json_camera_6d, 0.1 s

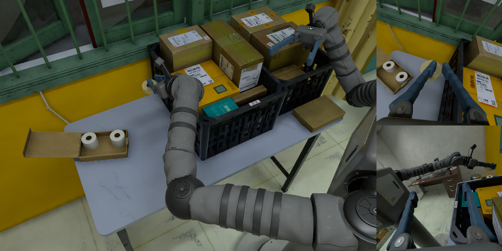R 342 -235 984, -66 62 -42, -72 -37 58, 124. L -125 -164 1078, -50 -24 83, 80 -50 33, 15. Camera 1020, 0 -63 -78
{"right": {"position": [0.342, -0.235, 0.984], "rotation": [-0.207, -0.687, -0.697, -0.721, -0.374, 0.583], "gripper": 0.124}, "left": {"position": [-0.125, -0.164, 1.078], "rotation": [-0.337, -0.833, -0.438, 0.799, -0.499, 0.334], "gripper": 0.015}}

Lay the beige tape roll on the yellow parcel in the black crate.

{"right": {"position": [0.342, -0.235, 0.984], "rotation": [-0.207, -0.687, -0.697, -0.721, -0.375, 0.583], "gripper": 0.124}, "left": {"position": [-0.064, -0.200, 1.083], "rotation": [-0.314, -0.848, -0.426, 0.834, -0.461, 0.303], "gripper": 0.000}}
